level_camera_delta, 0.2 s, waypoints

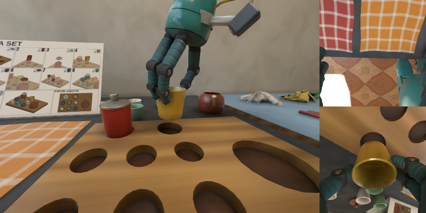R 28 35 217, -19 96 18, -69 0 -73, 52, tips 0 -34 145, 12 33 146, -12 36 146. L -386 -126 75, 0 100 0, 99 0 10, 126, tips 0 75 145, 12 -74 147, -12 -74 147. Base. Head -6 17. Camera 943, 0 29 96, 100 0 0

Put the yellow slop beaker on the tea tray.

R500501500500500500485t500513497i500489498m500488498 L500500500 B500500500 E500500
